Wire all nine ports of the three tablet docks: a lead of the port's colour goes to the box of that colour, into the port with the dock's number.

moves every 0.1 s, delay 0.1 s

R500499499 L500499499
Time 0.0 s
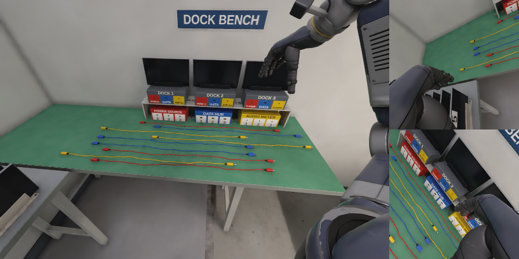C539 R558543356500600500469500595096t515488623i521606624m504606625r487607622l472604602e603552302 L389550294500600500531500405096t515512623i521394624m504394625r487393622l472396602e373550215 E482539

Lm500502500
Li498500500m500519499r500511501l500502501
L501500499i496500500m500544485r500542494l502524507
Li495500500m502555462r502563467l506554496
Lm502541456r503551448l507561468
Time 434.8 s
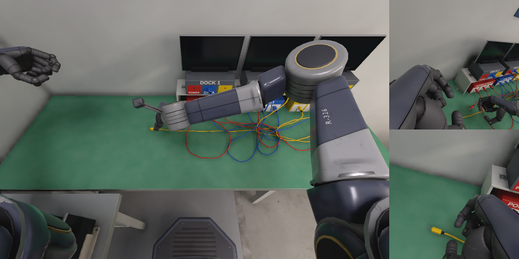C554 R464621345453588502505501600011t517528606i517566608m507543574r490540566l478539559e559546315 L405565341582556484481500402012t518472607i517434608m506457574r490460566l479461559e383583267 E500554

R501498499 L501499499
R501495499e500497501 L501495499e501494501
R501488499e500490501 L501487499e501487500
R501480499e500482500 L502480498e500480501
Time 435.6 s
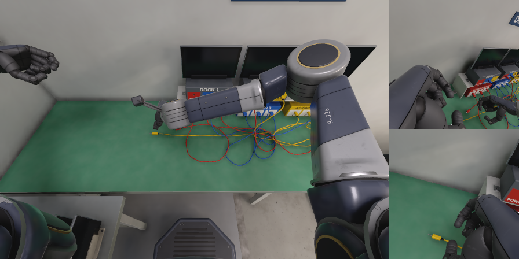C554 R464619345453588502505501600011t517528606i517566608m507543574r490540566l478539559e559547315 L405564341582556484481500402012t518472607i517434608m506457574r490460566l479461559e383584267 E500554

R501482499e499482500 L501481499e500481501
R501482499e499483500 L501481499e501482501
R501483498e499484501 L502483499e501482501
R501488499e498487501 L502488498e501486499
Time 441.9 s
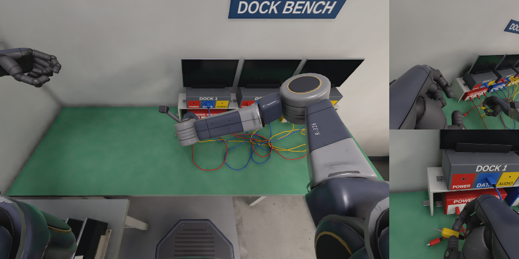C554 R486638354460588524551500586002t518535606i518558608m507545563r490543556l478542551e565562315 L405566341582556484481500402012t518472607i517434608m506457574r490460566l479461559e383584266 E500554

R537493502500519500500e512499498
R537493502500519500500e513503497
R537493503500519500500e516511495
R537494503500519499500e517514494
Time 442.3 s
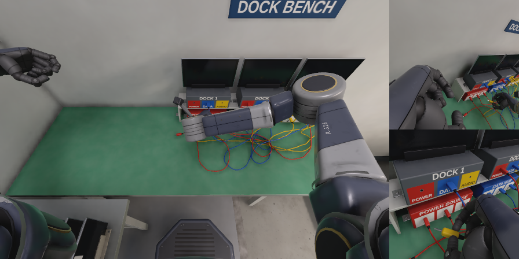C554 R505634356470588536576500565002t518535606i518558608m507545563r490543556l478542551e571562314 L405565341582556484481500402012t518472607i517434608m506457574r490460566l479461559e383583266 E500554

R538493503500519499500e514508495
R537493503500519500500e512501496
R536494504500519500500e509499497
R532495506500518500500
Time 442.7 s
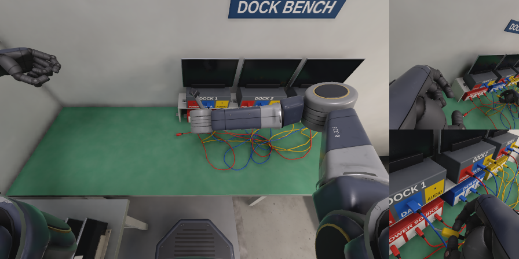C554 R521632357481588543592500540002t518535606i518558608m507545563r490543556l478542551e578566311 L405566341582556484481500402012t518472607i517434608m506457574r490460566l479461559e383583266 E500554

R527498509500517500500
R518502514500516500500
R510505519500514499500
R504507521500512499500e479506506
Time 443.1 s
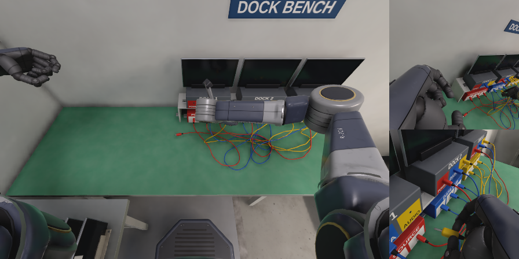C554 R533631362493588546599500515002t518535606i518558608m507545563r490543556l478542551e579567311 L405566341581556484481500402012t518472607i517434608m506457574r490460566l479461559e383583266 E500554

R501509522501511500500e477505506
R500508519501509500500
R501506515500507500500
R501503508500504500500
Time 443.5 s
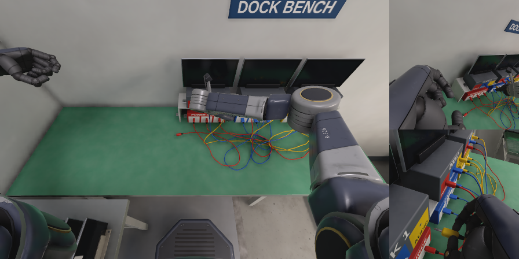C554 R534634371501588547600499499002t518535606i518558608m507545563r490543556l478542551e570570313 L405566341582556484481500402012t518472607i517434608m506457574r490460566l479461559e383583266 E500554

hold
hold
hold
R501499503499499501500
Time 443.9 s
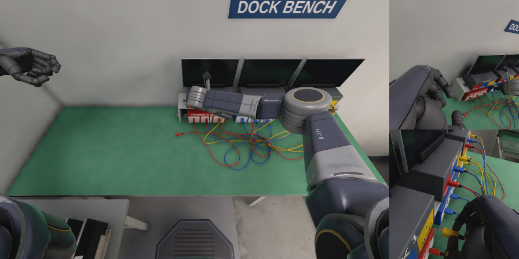C554 R534636374504588547600499494002t518535606i518558608m507545563r490543556l478542551e568571313 L405566341581556484481500402012t518472607i517434608m506457574r490460566l479461559e383583266 E500554

R500499506
R500499506499499500500
R501499505
R501499504
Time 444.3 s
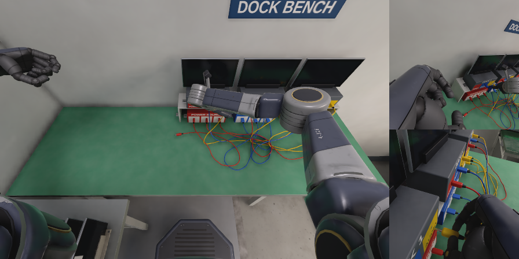C554 R534636376503589545600499496002t518535606i518558608m507545563r490543556l478542551e567570313 L405566341582556484481500402012t518472607i517434608m506457574r490460566l479461559e383583266 E500554

R501499503
hold
R501499500
hold
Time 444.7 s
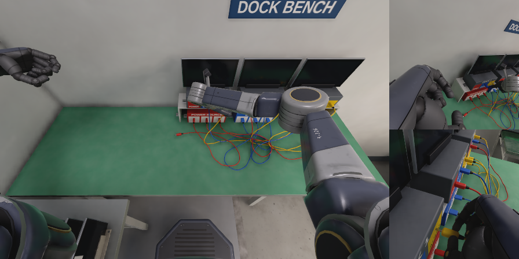C554 R534636378503589545600499496002t518535606i518558608m507545563r490543556l478542551e566570314 L405566341582556484481500402012t518472607i517434608m506457574r490460566l479461559e383583266 E500554

hold
hold
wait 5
Rt503517490i504483488
R501500500t504521487i505480484
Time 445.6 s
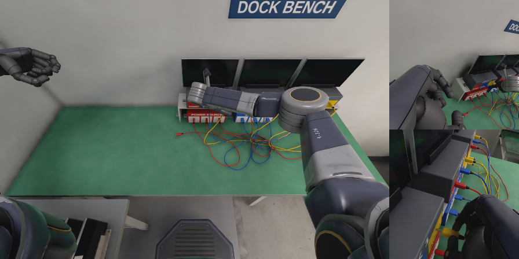C554 R534636378503589545600499496002t518535606i518558608m507545563r490543556l478542551e566570314 L405566341582556484481500402012t518472607i517434608m506457574r490460566l479461559e383583266 E500554

R501500501t504522486i505479484
R501499503
R502499505
R502499506
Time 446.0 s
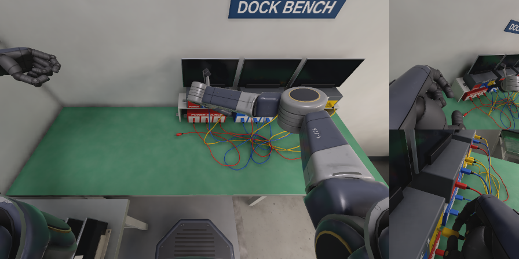C554 R534636379503589545600499496002t518535606i518558608m507545563r490543556l478542551e566571314 L405565341582556484481500402012t518472607i517434608m506457574r490460566l479461559e383583267 E500554

R502499506
R501499506500501501500
R501499506
R501499506
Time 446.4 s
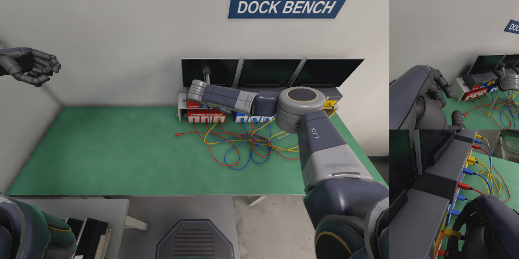C554 R534636381502589545600500495001t518535606i518558608m507545563r490543556l478542551e564571314 L405565341582556484481500402012t518472607i517434608m506457574r490460566l479461559e383583267 E500554

R501499505
hold
hold
hold
R501499502t502512494i503488493
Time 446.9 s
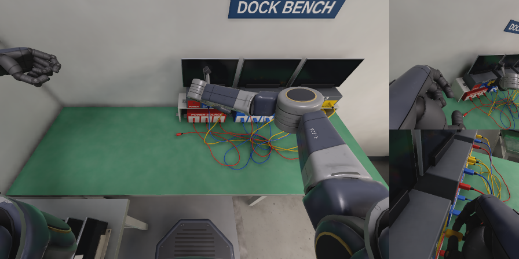C554 R534636382502589545600500495001t518535606i518558608m507545563r490543556l478542551e564571315 L405565341582556484481500402012t518472607i517434608m506457574r490460566l479461559e383583267 E500554

R501499501t501500500i500499500
Rt500498500i498501500
R500499499500499500500t500496501i494503500
R500499496t500497500
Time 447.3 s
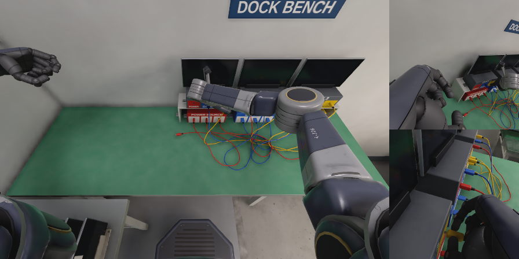C554 R534635382502589545600500495003t517534606i520559608m507545563r490543556l478542551e564571314 L405566341581556484481500402012t518472607i517434608m506457574r490460566l479461559e383583266 E500554

R501500494500499500500t500499500
R502501491500498500500e504498500
R502502488500497500500t500501500
R502502487500497500500i499501499m500499504r500499504l500499503
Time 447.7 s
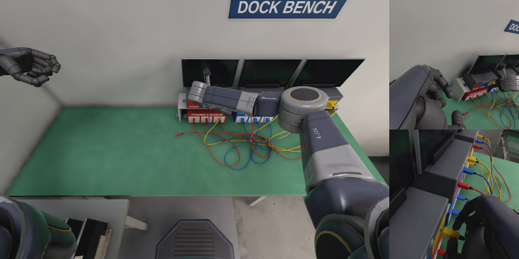C554 R534636379502589545600500497006t517532606i519560608m507545563r490543556l478542551e566570314 L405566341582556484481500402012t518472607i517434608m506457574r490460566l479461559e383583266 E500554

R502503488499498500500m500498507
Rm500498507r500498507l501498506
R501500497m499500506l500499504
Rm499500505r500501503l500500502
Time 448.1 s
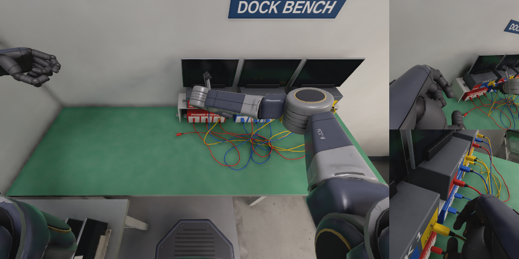C554 R534637376500589545600500500005t517532606i518561608m507543570r490541562l479540556e569571313 L405566341582556484481500402012t518472607i517434608m506457574r490460566l479461559e383583266 E500554

Rm500500502r500500502l500500502
Rt500504500i500496500m500500502r500499503l501499503
Rt500505500
R500499499i500495500
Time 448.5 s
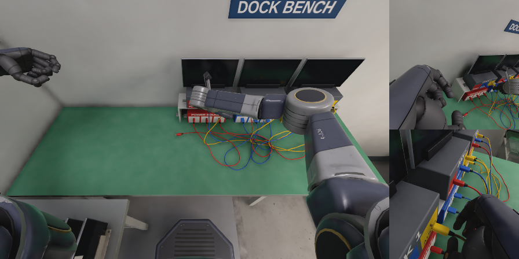C554 R534637375500590545600500500002t517534606i518560608m506543573r490540565l479539559e569571313 L405566341582556484481500402012t518472607i517434608m506457574r490460566l479461559e383583266 E500554

Ri500495500
Ri500495500
Rt500501500i501495500
Rt501500498i501497498
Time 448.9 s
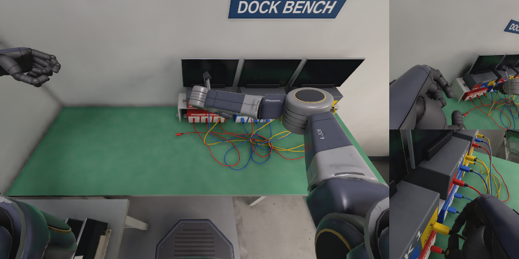C554 R534637375500590545600500500000t517537607i519555609m506543573r490540566l479539560e569571313 L405566341582556484481500402012t518472607i517434608m506457574r490460566l479461559e383583266 E500554

Rt501508495i502491494m500500498r500500498l500501498
Rt502514492i503486491m500500497r500500497l501500497
Rt502515492i503485491m500500497l501500497
Ri503486491m500500497r500500497l501500497
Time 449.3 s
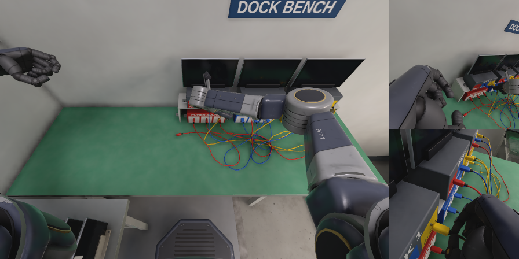C554 R534637375500590545600500500000t518538605i519553607m506543571r490540564l479539557e569571313 L405566341582556484481500402012t518472607i517434608m506457574r490460566l479461559e383583266 E500554

Rm500500497r500500497
Rt502513493i503487492m500500497r500500497l500500498
R501499500t501509496i502491495m500500497r500500497l500500498
R502499501501501501500t501507497i502493496m500500497l500500498
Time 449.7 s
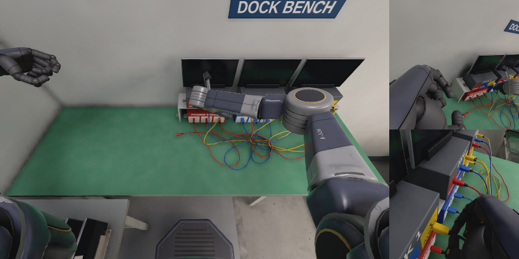C554 R534637375500590545600500500000t518538606i519553608m506543568r490540561l479539555e569571313 L405566341582556484481500402012t518472607i517434608m506457574r490460566l479461559e383583266 E500554

R502499503501502501500t501508496m500500497r500501497l500501498
R501499505500503502500t501509495i501491494
R500499508500503502500t502511494i500489492m500501498l500501499
R499499510501502502500t502512494i499487492r499501499l500501499
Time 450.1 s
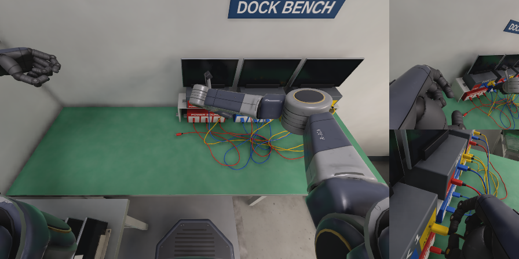C554 R534637376500590544600502496000t518538605i524553608m506543564r491541558l479540552e568571314 L405565341581556484481500402012t518472607i517434608m506457574r490460566l479461559e383583267 E500554

R499499510501502501500t502513493i499487491m500501499
R501499508500502501500t503514492i502485490m500501499r499501499l500501499
R501498507500502502500r500501499l500501499
R501498508501502501500
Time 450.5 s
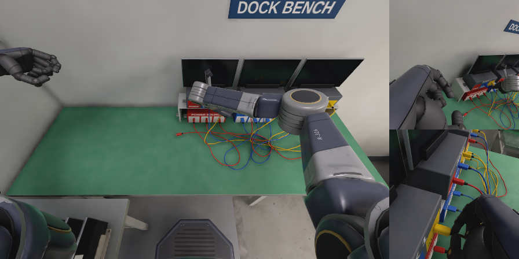C554 R534637378500590544600503493000t515539604i519553608m506545563r490542557l478541551e567572314 L405566341582556484481500402012t518472607i517434608m506457574r490460566l479461559e383583267 E500554

Rr500502499
hold
R501498508
hold
Rt505513493
R501498506t504509496i502490494m500500502r500499502l500499501
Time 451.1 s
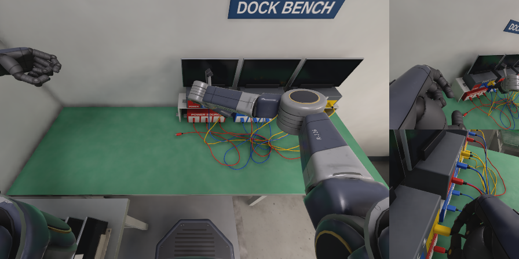C554 R534637378501590545600504491000t515539604i519553608m506545563r490543556l478542551e566572315 L405565342581556484481500402012t518472607i517434608m506457574r490460566l479461559e383583268 E500554

R501499504t503500500i500500498m500499505r500498505l501498505
R501499502t503494502i499507500m500497508r500496507l500499506
R501499500t503493502i499508500m500499509r500498507l501498507
R502499499t502493502i499507501m500500506
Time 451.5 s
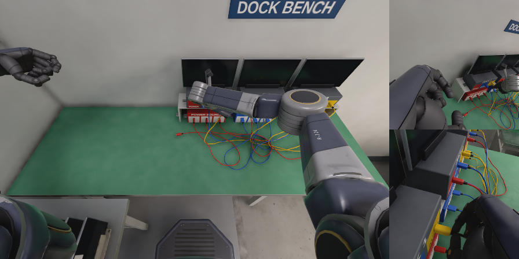C554 R534637378500589545600504492000t516538605i519556607m506543567r490541560l478540555e566572314 L405566341581556484481500402012t518472607i517434608m506457574r490460566l479461559e383583267 E500554

R501499498500499500500t502494502i499503500r500501503
R501499497500496499500t502494502m500500502r500500502l500500501e501496501
R501500496500495498500t500499501i500499500m500500501
R502499496500495498500t499502500
